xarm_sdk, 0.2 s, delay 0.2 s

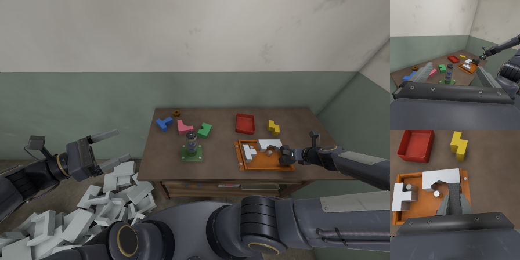R 319 -540 91, 58 -10 -81, -16 -99 0, 25. L 316 175 348, 45 -88 -13, -88 -46 10, 110. Camera 46 -14 700, 63 -10 -77, -17 -99 0
right.set_servo_cartesian([319.2, -539.6, 90.8, 180.0, -36.0, -9.4])
right.set_gripper_position(195)
left.set_servo_cartesian([316.1, 174.5, 347.9, 141.5, -80.7, -24.3])
left.set_gripper_position(850)

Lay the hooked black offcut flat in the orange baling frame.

right.set_servo_cartesian([321.2, -541.3, 77.6, 179.4, -36.0, -9.1])
right.set_gripper_position(190)
left.set_servo_cartesian([316.1, 174.5, 347.9, 141.4, -80.8, -24.1])
